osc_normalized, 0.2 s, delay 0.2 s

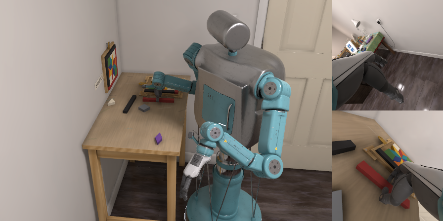R 72 -546 10, 0 0 -100, -68 -73 0, 10, tips 17 28 106, 18 63 107, 6 43 74. L 507 242 148, 0 0 -100, -95 -31 0, 96, tips 15 12 123, 21 -106 124, 4 -106 125. Base. Camera 1147 914 1052, -52 -67 -53, -79 62 0

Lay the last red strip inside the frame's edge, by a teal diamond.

[0.000, 0.001, 0.026, 0.000, 0.000, 0.000, 1.00, 0.006, 0.010, -0.001, 0.006, -0.010, -0.003, 0.000, 0.000, -0.010, 0.000, 0.000, 0.000, 0.000, 0.000, 0.000, -1.00, 0.000, 0.000, 0.000, 0.000, 0.000, 0.000, 0.000, 0.000, 0.000, 0.000, 0.000, 0.000]
